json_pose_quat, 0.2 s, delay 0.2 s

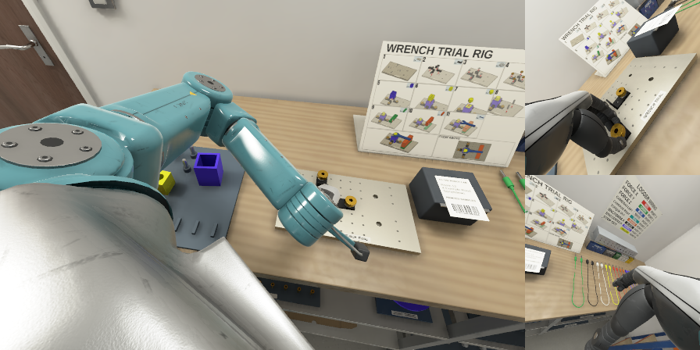R 537 -279 345, 1 1 -100, 100 0 1, 96, tips 15 -12 123, 21 106 124, 4 106 125. L 380 182 40, 6 2 -100, -91 -41 -6, 21, tips 16 -28 124, 24 -65 125, 6 -63 125. Base. Head 50 50. Camera 105 59 517, 42 49 -76, 76 -65 0
{"right": {"position": [0.537, -0.279, 0.345], "rotation": [0.001, -0.708, -0.706, -0.004], "gripper": 0.096, "thumb": [0.015, -0.012, 0.123], "index": [0.021, 0.106, 0.124], "middle": [0.004, 0.106, 0.125]}, "left": {"position": [0.380, 0.182, 0.040], "rotation": [0.022, -0.840, 0.542, -0.020], "gripper": 0.021, "thumb": [0.016, -0.028, 0.124], "index": [0.024, -0.065, 0.125], "middle": [0.006, -0.063, 0.125]}, "base": [0.000, 0.000, 0.000], "head": [0.868, 0.867]}

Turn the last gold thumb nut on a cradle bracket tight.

{"right": {"position": [0.537, -0.279, 0.344]}, "left": {"position": [0.382, 0.183, 0.038], "rotation": [0.012, -0.577, 0.817, -0.020], "gripper": 0.004, "thumb": [0.018, -0.054, 0.115], "index": [0.022, -0.053, 0.121], "middle": [0.006, -0.053, 0.120]}, "head": [0.866, 0.866]}
